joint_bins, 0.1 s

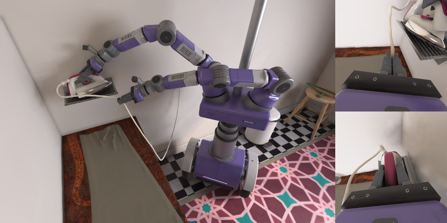R joints 44 27 -34 71 71 27 105, 352 -802 1038, 58 -60 -55, -72 -69 -1, 31. L joints -58 93 28 38 73 -19 73, 358 -573 943, 44 -81 -38, -88 -48 -1, 7. Torso joints 156. Camera 1039 -49 1526, -73 -28 -62, -35 94 0

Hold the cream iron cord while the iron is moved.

131 126 133 132 137 125 116 0 128 128 128 127 129 128 126 0 128
